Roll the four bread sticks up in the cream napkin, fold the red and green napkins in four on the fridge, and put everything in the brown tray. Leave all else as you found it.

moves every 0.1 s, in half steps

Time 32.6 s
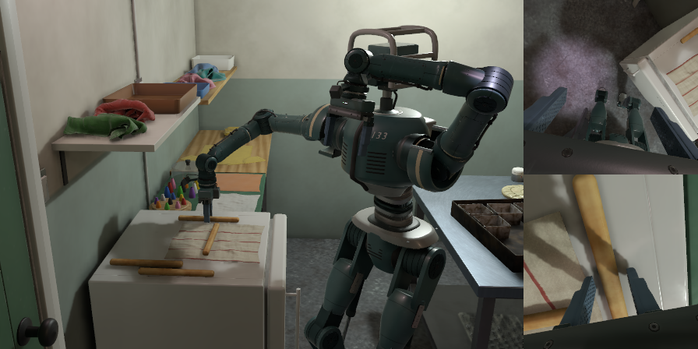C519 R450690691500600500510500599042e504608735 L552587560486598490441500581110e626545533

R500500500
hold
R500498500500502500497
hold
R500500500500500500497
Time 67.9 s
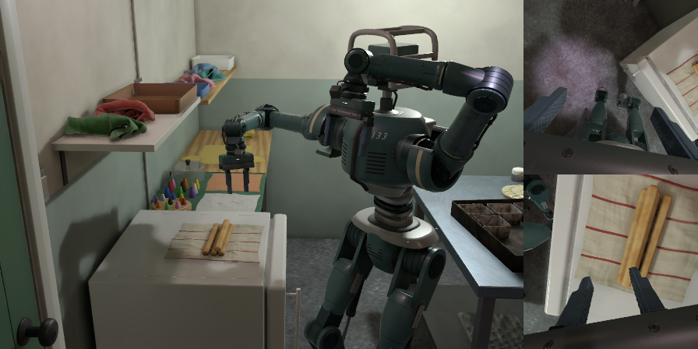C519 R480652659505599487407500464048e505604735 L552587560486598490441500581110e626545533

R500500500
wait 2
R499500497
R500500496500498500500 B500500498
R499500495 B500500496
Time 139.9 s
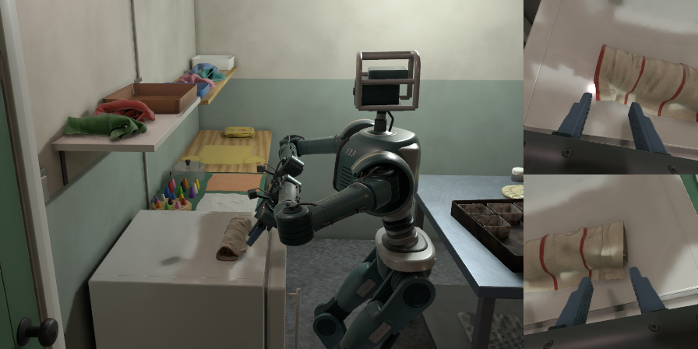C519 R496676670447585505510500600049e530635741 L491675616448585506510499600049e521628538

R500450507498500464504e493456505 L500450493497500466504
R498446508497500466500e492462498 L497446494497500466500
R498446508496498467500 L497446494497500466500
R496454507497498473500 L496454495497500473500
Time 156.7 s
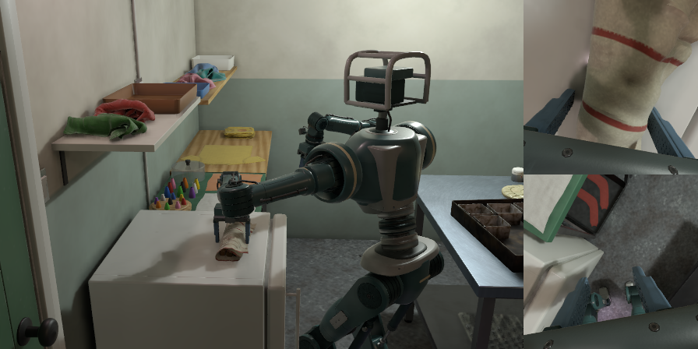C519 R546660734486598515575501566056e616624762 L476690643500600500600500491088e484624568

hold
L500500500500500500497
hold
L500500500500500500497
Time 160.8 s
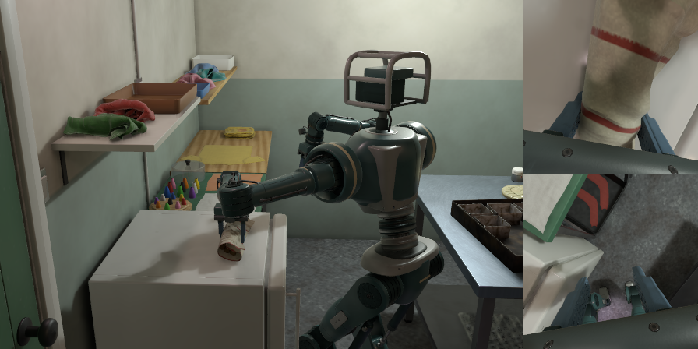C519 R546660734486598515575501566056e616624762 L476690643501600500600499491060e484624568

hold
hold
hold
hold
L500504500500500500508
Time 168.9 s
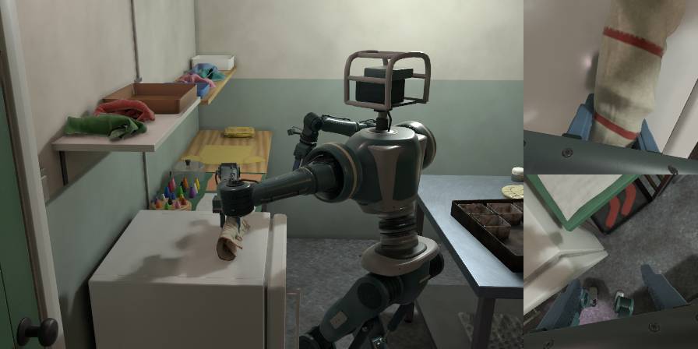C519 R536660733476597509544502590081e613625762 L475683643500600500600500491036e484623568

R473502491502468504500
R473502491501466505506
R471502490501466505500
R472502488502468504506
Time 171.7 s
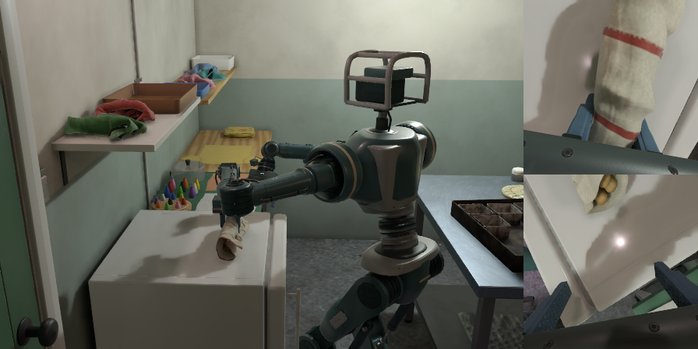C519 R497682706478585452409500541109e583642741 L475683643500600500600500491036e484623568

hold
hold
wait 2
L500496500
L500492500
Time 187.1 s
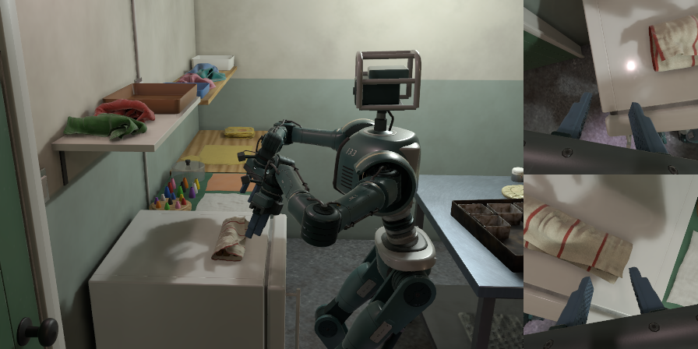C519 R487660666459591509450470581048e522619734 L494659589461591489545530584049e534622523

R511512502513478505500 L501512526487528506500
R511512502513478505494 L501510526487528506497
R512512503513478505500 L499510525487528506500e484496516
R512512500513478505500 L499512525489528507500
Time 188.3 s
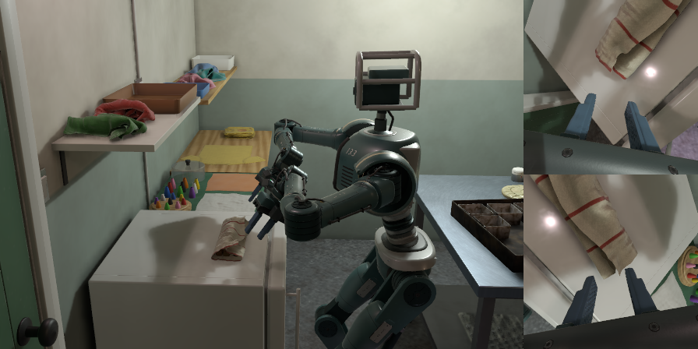C519 R494667667443582509425444535038e523618736 L493667606442581495577557530039e524623534

R512512500512476507500 L500512528489528507500
R512512500512478507500 L502512529487530506496
R512512500513478505500 L503512527487530506500
R512512500513478505500 L501510526488528505500
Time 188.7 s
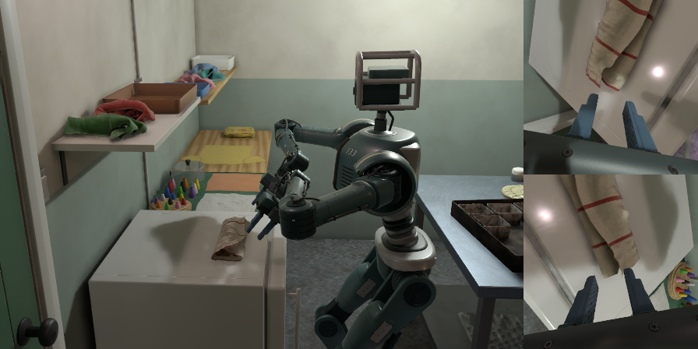C519 R497670667438578507423438517035e524618737 L494669612438578501578562507034e522624537

R509510501509482505500 L500508521491522504500
R507506500505488503497 L499506513494514503500
R504502500503494502497 L500504507496508502500
hold
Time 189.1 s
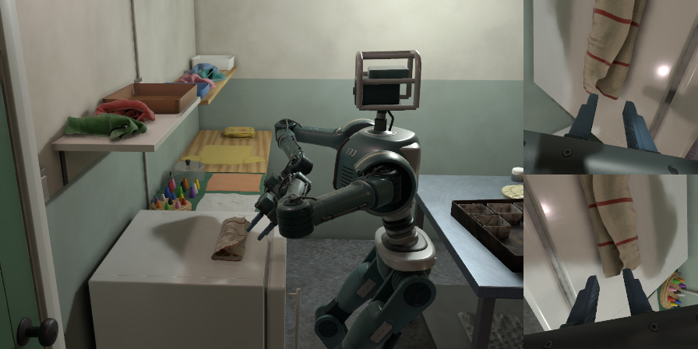C519 R498671667436576504424435506032e524618737 L494671616436577504576564494034e521624539

hold
hold
hold
L492504498501500505500
L484510495501500510500
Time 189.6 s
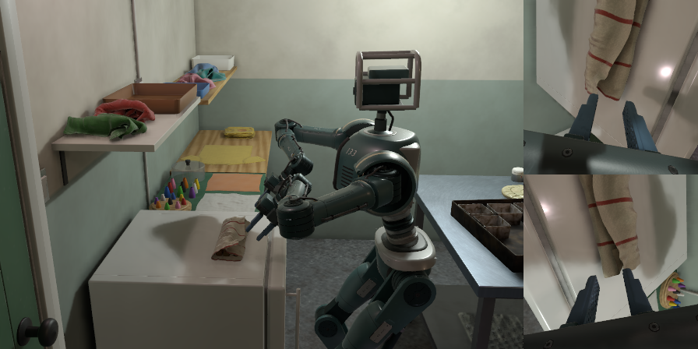C519 R498671667436576505424435506032e524618737 L493671616434575505575566494034e521625538

L475516492501500514500
L467518492502500517500e507510492
L465520496501500514500
L466518499500500512500
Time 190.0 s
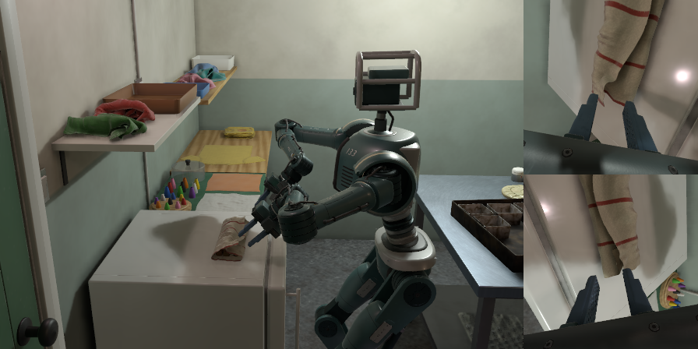C519 R498671667436576505424435506032e524618737 L486675614426567505567574495034e522627537

L466518503500500507500
L466518503501500505500
L473514503
L482510503501500503500
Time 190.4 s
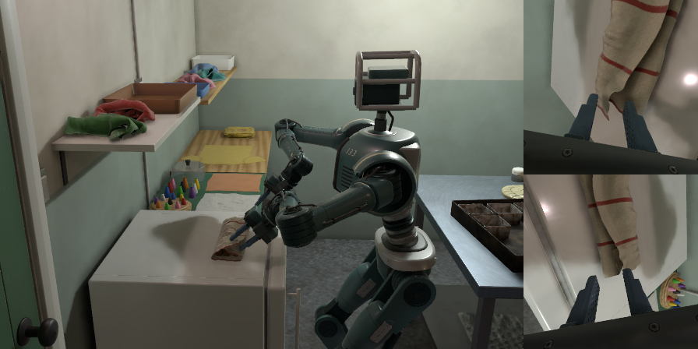C519 R498671667436576505424435506032e524618737 L479679615424565506565576495034e522629538

L492504502
hold
hold
L500500500500500500492
hold
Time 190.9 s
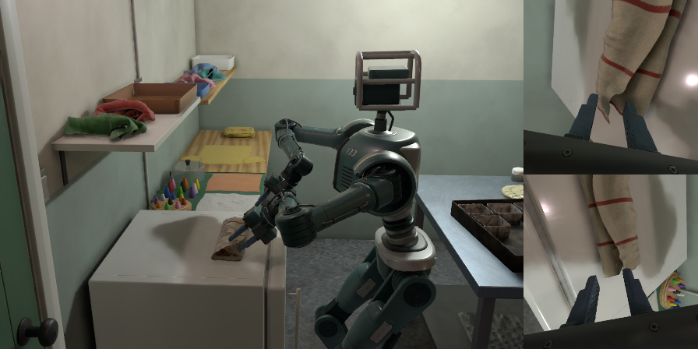C519 R498671667436576505424435506032e524618737 L479679615424564506564577495031e522630538

hold
L500500500500500500492
hold
L500500500500500500492
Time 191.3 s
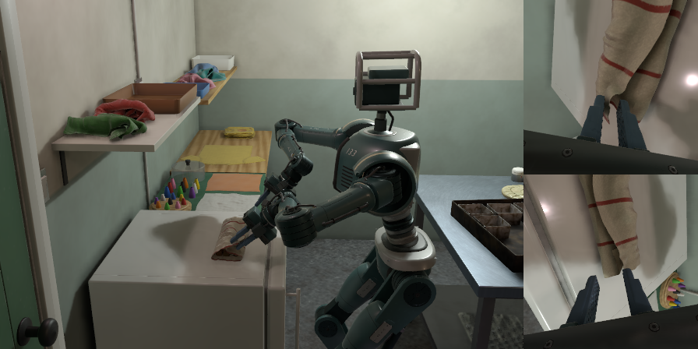C519 R498671667436576505424435506032e524618737 L479679615424564506564577495018e522630538

hold
L500500500500500500496
hold
L500500500500500500497
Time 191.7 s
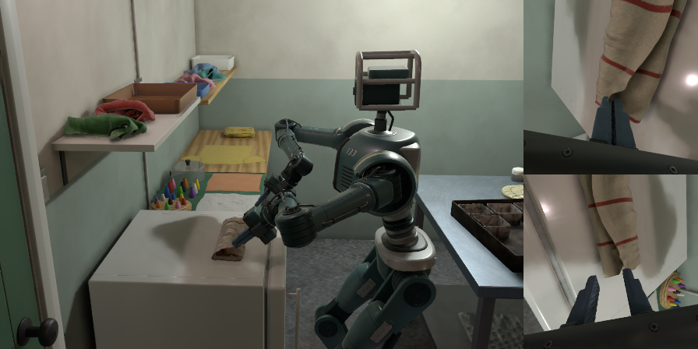C519 R498671667436576505424435506032e524618737 L479679615424564506564577495002e522630538

hold
hold
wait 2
L500492500500500496500
L501484498499500490500
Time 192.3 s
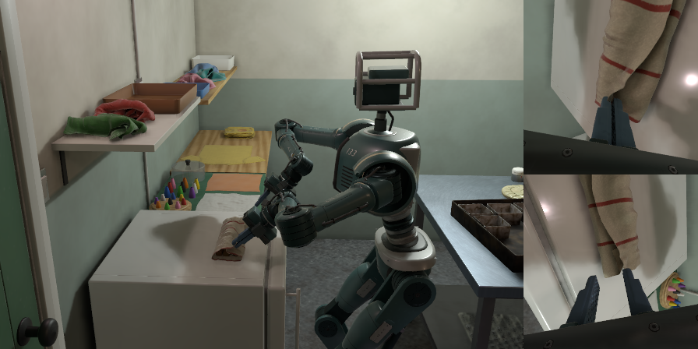C519 R498671667436576505424435506032e524618737 L479679615424565506565576495002e522629538

L504478498499500486500
L504476498499500481500
L502474497499500478500
L499474497498500476500
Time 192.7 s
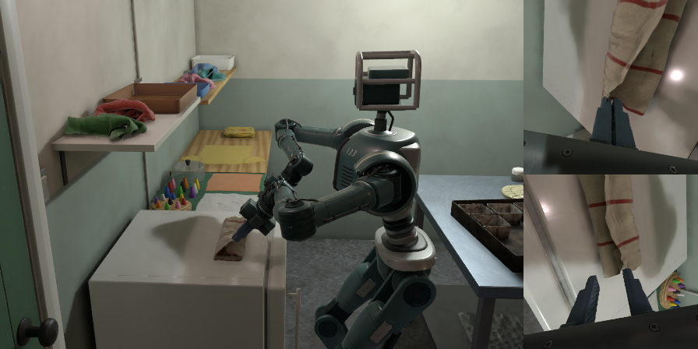C519 R498671667436576505424435506032e524618737 L479673615433574505574567495002e522624537

L494476499496500475500
L488476500498500476500e493470508
L488482500499500478500e493476508
L493488500499500486500e494486506
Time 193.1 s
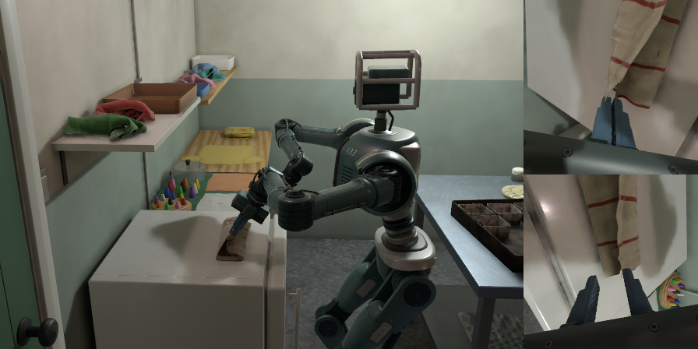C519 R498671667435576505424435506032e524618737 L477669614447585504585553494002e521619538

L496494500500500493500e496496502
Le501494498
hold
hold
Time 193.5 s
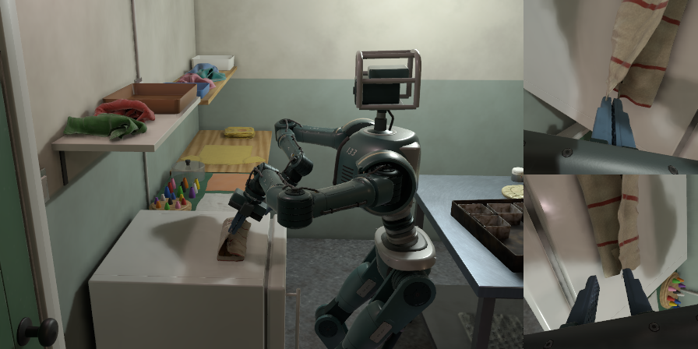C519 R498671667436576505424435506032e524618737 L477668614450587504586550493002e520618539

hold
hold
R491510492501500505500
R479518485501500514497
R468524479501500522500
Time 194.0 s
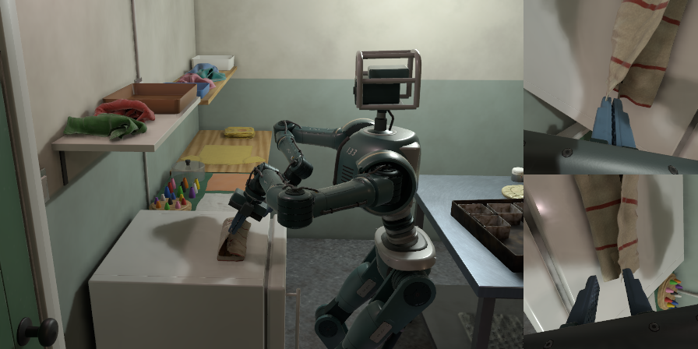C519 R496673665432573505427432505029e523620735 L477668614450587504586550494002e520618539

R464528479501500526500
R464524481500500523500
R468518488501500519500
R469512493501500514500
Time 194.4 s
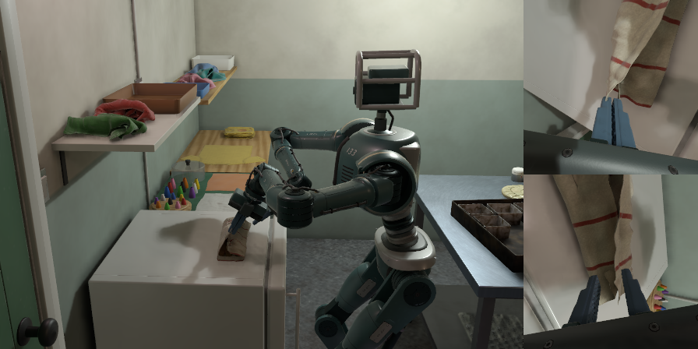C519 R488678662421561506440420504029e520625729 L477668614450587504586550494002e520618539

R470508496499500509497e497502494
R473504498e498494499
R474500501
R480500502
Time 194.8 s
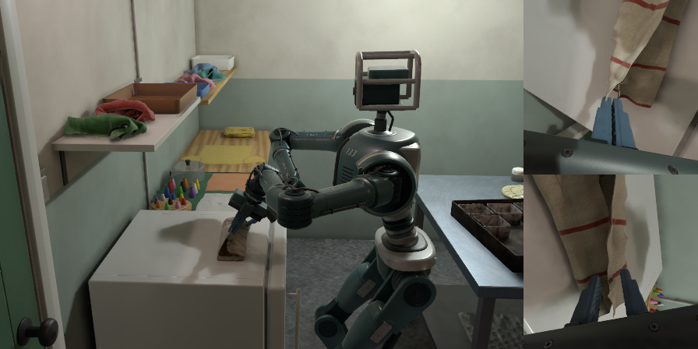C519 R482679661418557506443418505026e520625729 L477668614450587504586550493002e520618539

R487500502
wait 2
R500500500
hold
R500500500500500500494
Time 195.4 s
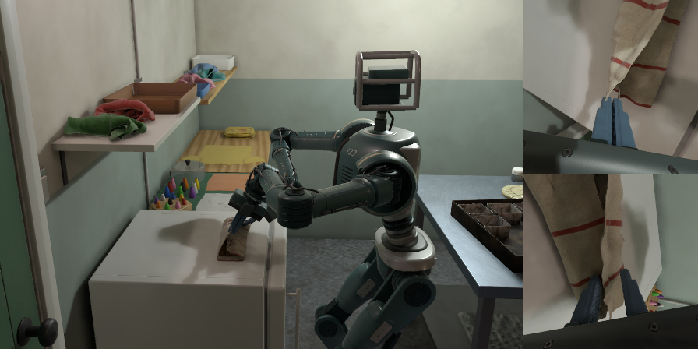C519 R481679662418557506443418505026e520625729 L477668614450587504586550494002e520618539

hold
hold
hold
R500502500500500500493
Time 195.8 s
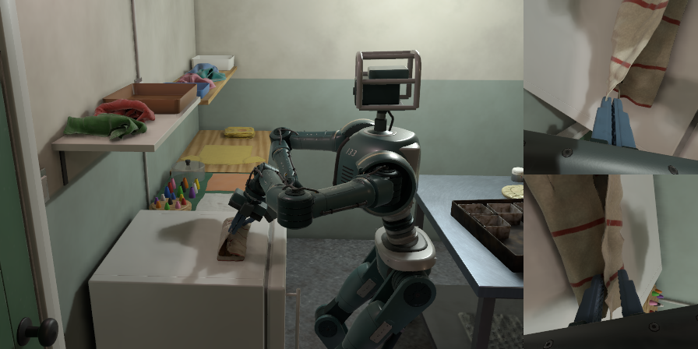C519 R481679662418557506443418505016e520625729 L477668614450587504586550494002e520618539

hold
hold
R498500499500500500495
hold
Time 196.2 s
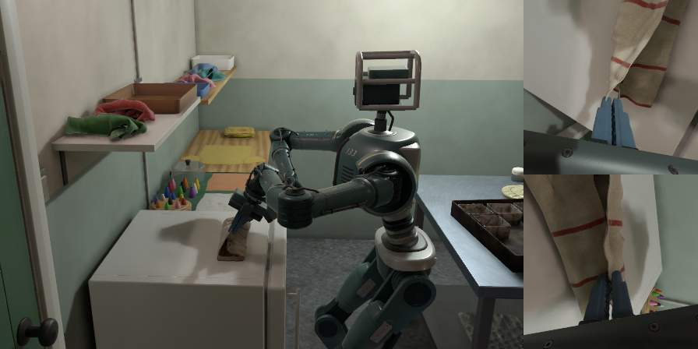C519 R480680662418557506443418505006e520625729 L477668614450587504586550494002e520618539

R499502502
R499502502500500500497
hold
hold
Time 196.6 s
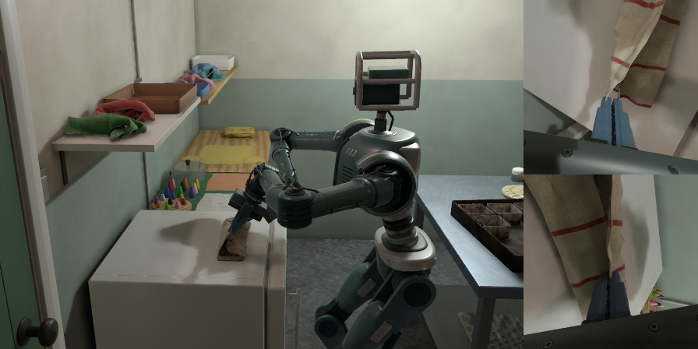C519 R480680662418557506443418505002e520625729 L477668614450587504586550494002e520618539

hold
R500500500500500500497
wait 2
R500494500501500494500
R498484499501500487500 L499498502
R496476500499500478500 L496498502
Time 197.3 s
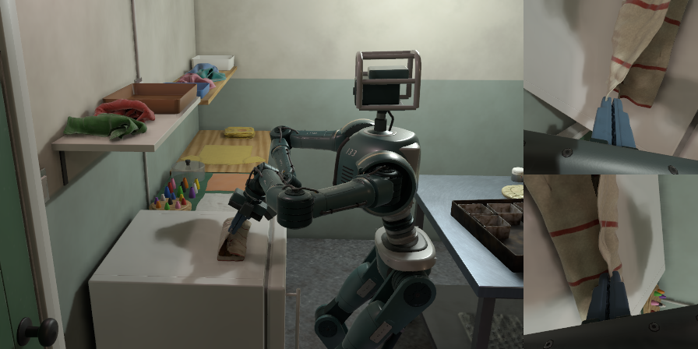C519 R480678662422563506437422504002e520623729 L477668615450587504586550493002e520618539

R495472501499500474500 L495498501
R494474503498500471500 L492500502
R492476502498500471500 L492500502
R490480501498500471500 L490502501
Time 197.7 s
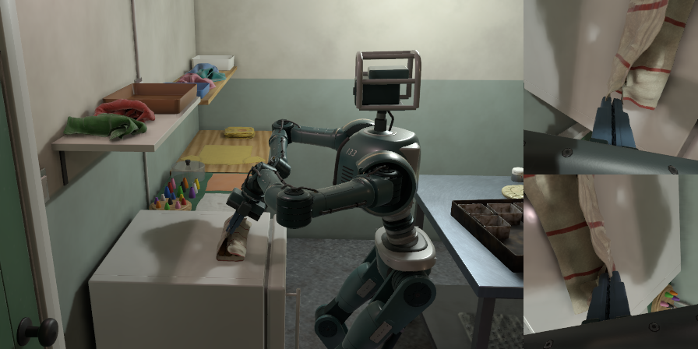C519 R478672662437578505423437506002e521617732 L475668615450587504586550493002e520618539

R487482502498500471500e502476501 L490502501
R490488501497500477500e502478501 L492502502
R493492500497500485500e500492500 L495500501
R497496501500500493500e500496500 L497500501
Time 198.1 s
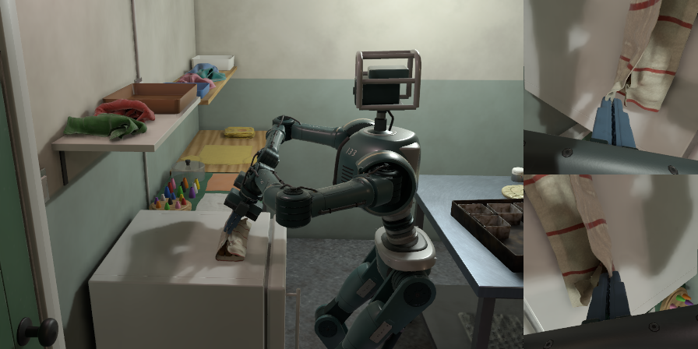C519 R477670662450586503414449507002e521614732 L473668615450587504586550494002e520618540

R499500502e499498497
R500502500
hold
hold
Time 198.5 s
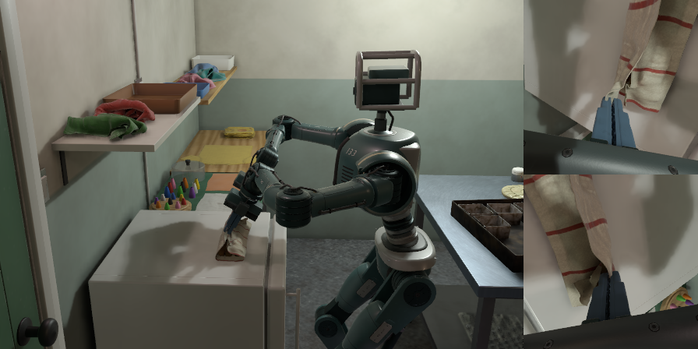C519 R477670662450586504414450507002e521614732 L473668615450587504586550494002e520618540

R488498500500500496500 L488500500500500496500
R476496502501500491500 L476500502500500493500
R464496502498500487500 L463500504500500488500
R457500502499500486500 L457502502499500486500
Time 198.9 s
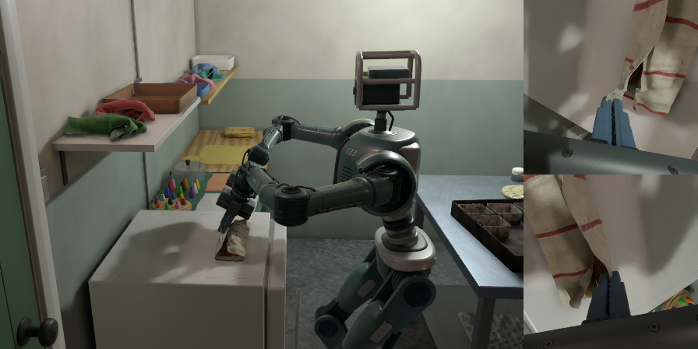C519 R471669663456590503411456507002e521613731 L467668616456590503589544493002e518618542

R452506502499500486500 L454508503499500486500
R451514504498500487500 L454516503498500487500
R456522504498500487500 L456522504498500487500
R459528504500500488500 L457526502500500488500
